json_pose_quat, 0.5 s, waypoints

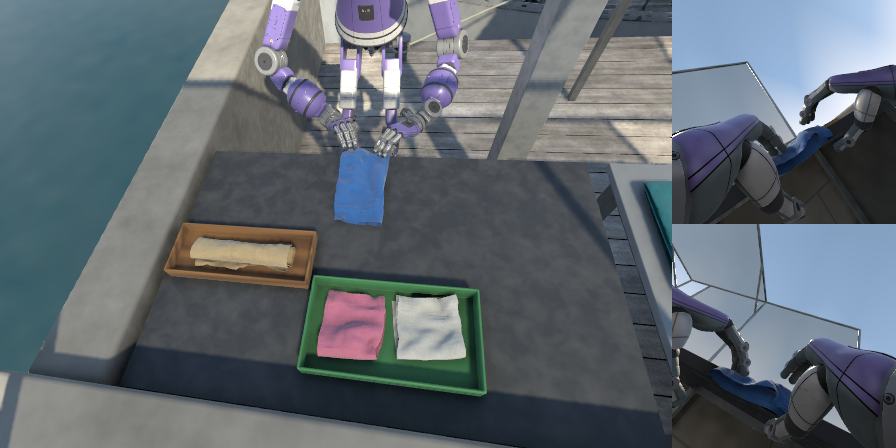R 509 -10 797, 86 40 -31, 28 13 95, 59, tips 15 10 124, 21 84 125, 4 84 125, -13 85 122. L 507 88 776, 66 -49 -57, -46 34 -82, 70, tips 15 -5 125, 21 -89 125, 4 -90 125, -13 -90 122. Base. Camera 1305 132 1647, -51 -16 -85, -13 99 -11
{"right": {"position": [0.509, -0.010, 0.797], "rotation": [0.314, 0.436, 0.681, 0.497], "gripper": 0.059, "thumb": [0.015, 0.010, 0.124], "index": [0.021, 0.084, 0.125], "middle": [0.004, 0.084, 0.125], "ring": [-0.013, 0.085, 0.122]}, "left": {"position": [0.507, 0.088, 0.776], "rotation": [0.208, -0.396, 0.792, -0.415], "gripper": 0.070, "thumb": [0.015, -0.005, 0.125], "index": [0.021, -0.089, 0.125], "middle": [0.004, -0.090, 0.125], "ring": [-0.013, -0.090, 0.122]}, "base": [0.000, 0.000, 0.000]}

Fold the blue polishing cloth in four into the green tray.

{"right": {"position": [0.526, -0.003, 0.809], "rotation": [0.314, 0.437, 0.682, 0.496], "gripper": 0.056, "thumb": [0.015, 0.014, 0.124], "index": [0.021, 0.082, 0.126], "middle": [0.004, 0.082, 0.125], "ring": [-0.013, 0.080, 0.122]}, "left": {"position": [0.506, 0.087, 0.775], "rotation": [0.206, -0.397, 0.793, -0.413], "gripper": 0.066, "index": [0.021, -0.088, 0.125], "middle": [0.004, -0.084, 0.125], "ring": [-0.013, -0.089, 0.122]}}
